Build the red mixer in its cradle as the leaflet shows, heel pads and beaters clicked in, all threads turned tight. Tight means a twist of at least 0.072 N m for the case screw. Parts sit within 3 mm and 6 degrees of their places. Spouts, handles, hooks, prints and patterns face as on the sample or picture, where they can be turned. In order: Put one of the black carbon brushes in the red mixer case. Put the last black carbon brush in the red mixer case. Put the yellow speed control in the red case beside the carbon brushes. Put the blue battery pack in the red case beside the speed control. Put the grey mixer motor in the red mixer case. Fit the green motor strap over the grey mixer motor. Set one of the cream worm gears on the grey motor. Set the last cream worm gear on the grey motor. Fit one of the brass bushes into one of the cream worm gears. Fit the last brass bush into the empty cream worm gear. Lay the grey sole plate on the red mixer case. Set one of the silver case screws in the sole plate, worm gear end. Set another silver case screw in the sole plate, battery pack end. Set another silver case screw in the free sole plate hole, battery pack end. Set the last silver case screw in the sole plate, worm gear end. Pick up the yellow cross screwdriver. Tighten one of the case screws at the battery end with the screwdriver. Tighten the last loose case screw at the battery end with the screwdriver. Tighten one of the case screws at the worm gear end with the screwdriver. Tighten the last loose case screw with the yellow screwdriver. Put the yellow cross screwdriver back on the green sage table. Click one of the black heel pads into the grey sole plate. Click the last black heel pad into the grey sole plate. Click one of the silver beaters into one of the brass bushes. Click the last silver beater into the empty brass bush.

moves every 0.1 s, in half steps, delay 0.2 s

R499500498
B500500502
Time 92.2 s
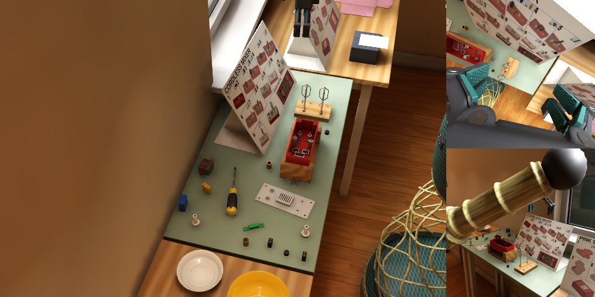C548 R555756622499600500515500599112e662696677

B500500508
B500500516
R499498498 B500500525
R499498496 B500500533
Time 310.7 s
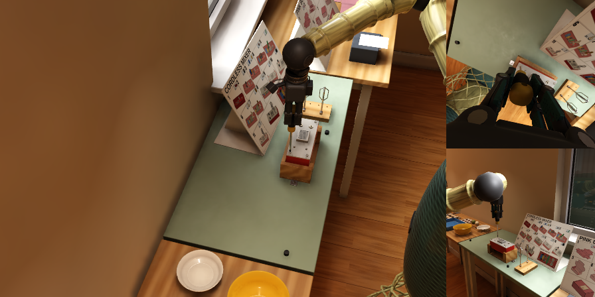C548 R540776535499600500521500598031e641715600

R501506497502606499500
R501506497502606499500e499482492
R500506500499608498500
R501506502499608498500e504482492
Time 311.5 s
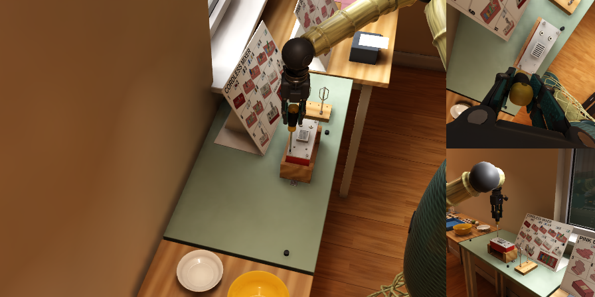C548 R540776535500600500598500482031e642705596

R500506500
hold
R500502500500502500500
R499494498500506500500
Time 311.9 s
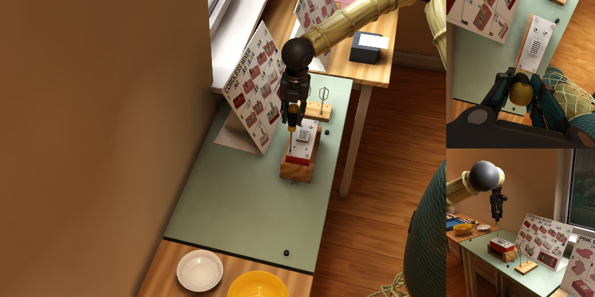C548 R540776535500600500596500473031e642705596

R499490498500480500500
R501490497500432500500e500512506
R502496499500402500500e497526511
R500500500500394500500
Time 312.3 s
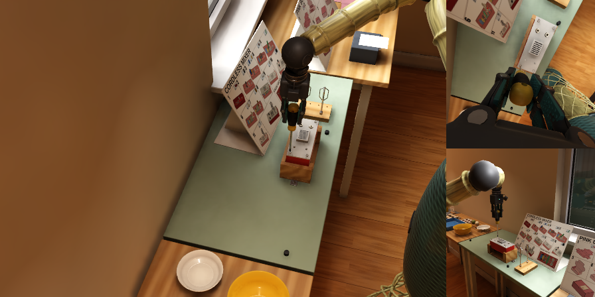C548 R540775535500600500599500485031e642704596

R499500498498394501500e497524509
R499500498498394501500
R499500498500396500500e497524509
R499500498500398500500
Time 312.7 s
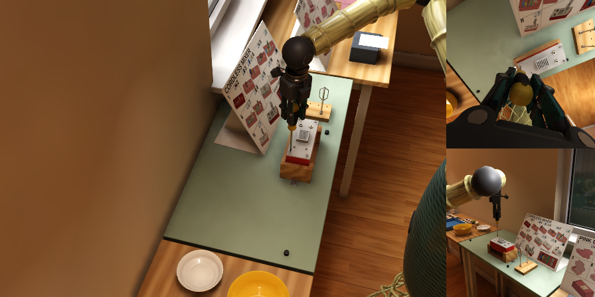C548 R540775535500600500574500567031e642710598

R499498498500398500500e499520509
R499498498498396501500
R499500498498396501500e498520507
R499500498501398502500
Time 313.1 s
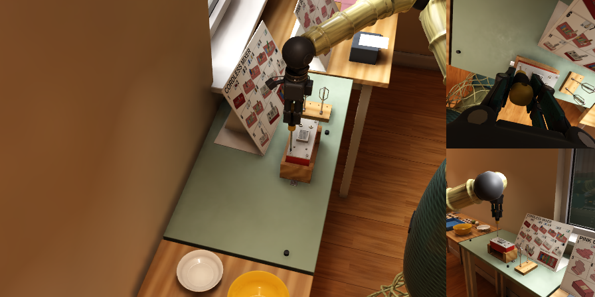C548 R540774535500600500517500599031e641714600

R500500500501398502500e498522507
R502498499500396500500
R501500497498396501500e497520505
R499500498498398501500
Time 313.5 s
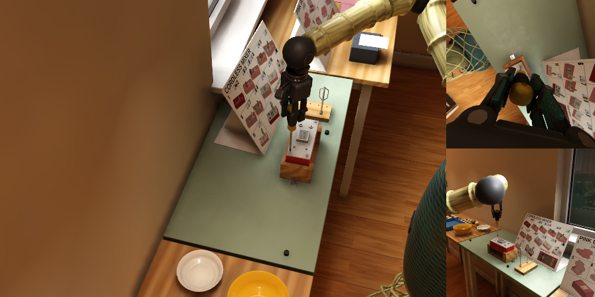C548 R540775535499600500444499583031e641718601

R499500498500398500500e496520506
R499498498500396500500
R499500498500396500500e496518506
R499498498499398503500
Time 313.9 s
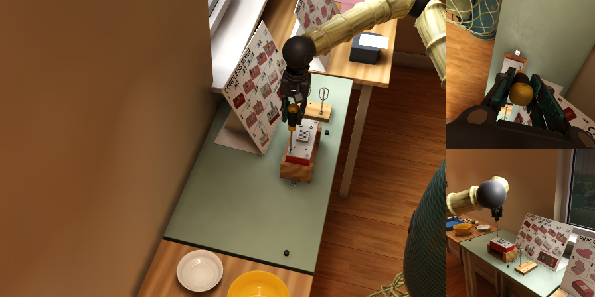C548 R540774535499600500402500520031e640722602

R500500500498398501500e497518505
R500500500500396500500
R499500498500396500500e495516504
R499498496500398500500
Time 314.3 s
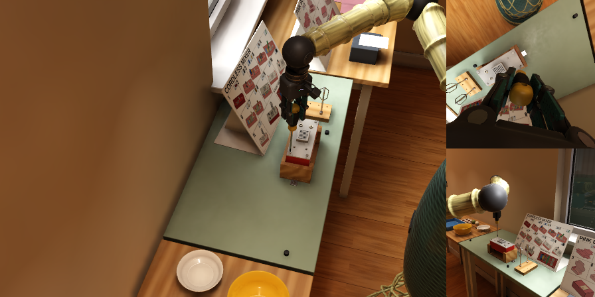C548 R540774535500600499415499447031e639725603

R501500497498398501500e497516503
R501504497498414501500
R500512500500444500500
R500512500500494500500
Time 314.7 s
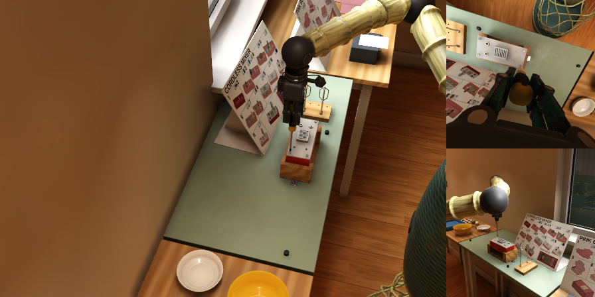C548 R540775535500600499475499403031e638728603

R499514498500554500500e503502501
R498514501502592499500e502496499
R498514501500604500500e504494499
R500514500502608499500e506494500
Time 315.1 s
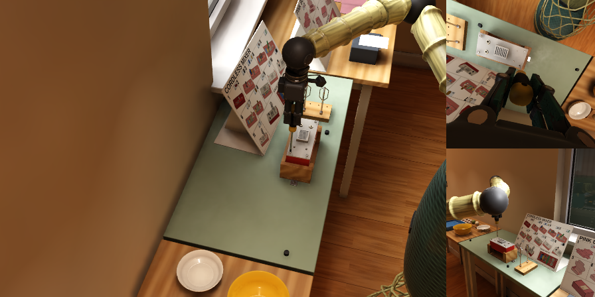C548 R540775535500600499465499406031e638729604

R500514500502608499500e506488498
R500514500501608497500e503488497
R500514500501608497500e501488497
R500514500501606497500e501488497
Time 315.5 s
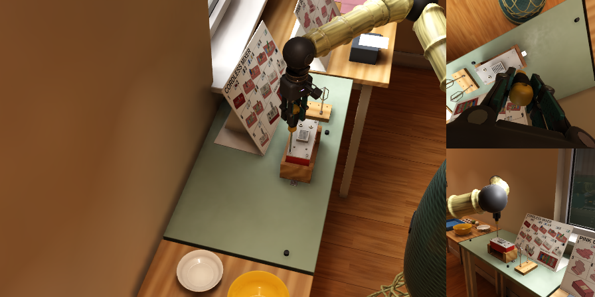C548 R540775535499600499409499458031e639726603

R501514502501606497500e501488497
R501514502501608497500e501488496
R500514500501608496500e501486497
R502514499501606496500e499486496
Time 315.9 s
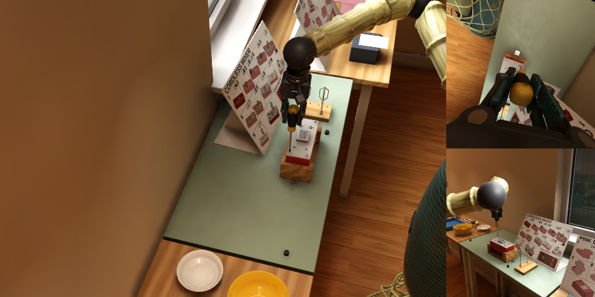C548 R540775535498600499410498543031e640722602

R502514499499606496500e501484496
R502514499499608496500e501484496
R502514499499608496500e498484494
R502514499499608496500e498486494
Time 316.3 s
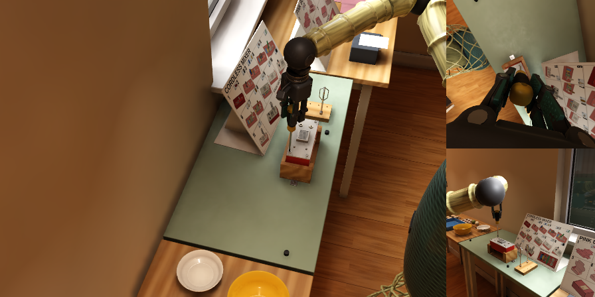C548 R540775535498600500457499590031e641719602

R502514499499608496500e500484494
R502514499497606497500e500486494
R500514500497606497500e501486496
R499514498497608499500e498486494
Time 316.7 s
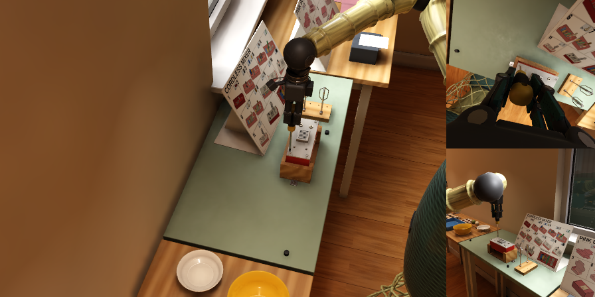C548 R540775535498600501533499594031e641715600

R499514498499608498500e501486496
R499514498497608499500e503486495
R500514500498608501500e504484494
R500514500498606501500e506484494
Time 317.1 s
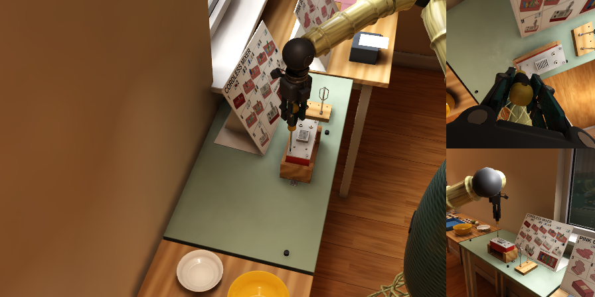C548 R540775535500600502590499544031e641710598

R500514500498594501500e504486494
R500514500498556501500e503494497
Re503502501
hold
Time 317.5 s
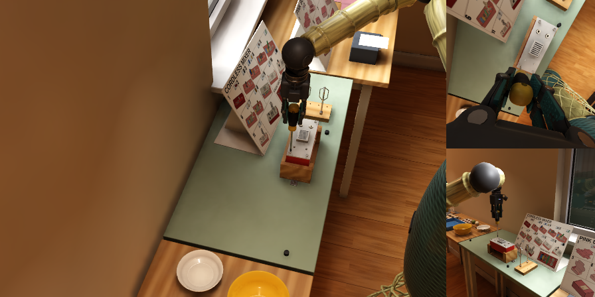C548 R540775535500600501597500477031e642706597

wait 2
R499512498
R499506498
R498500501
R498492501
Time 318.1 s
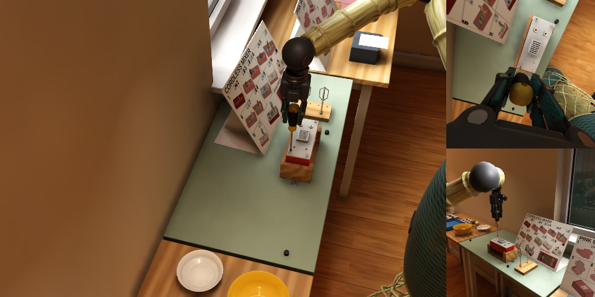C548 R540775535500600501597500474031e642705596

R499484498500496500500
R501486497500458500500e499508504
R501496497501416502500e499522509
R500502500501398502500
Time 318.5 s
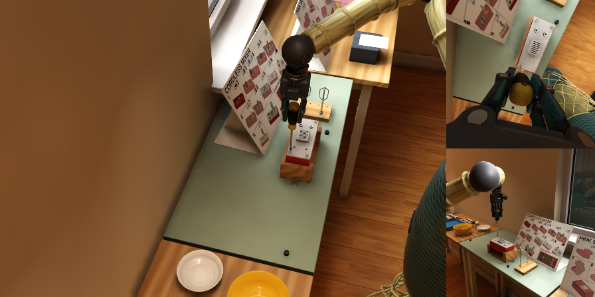C548 R540773535500600500599500486031e642706597

R501502502500396500500e499524511
R502500499500396500500
R500500500500396500500e499526511
R500500500498396501500
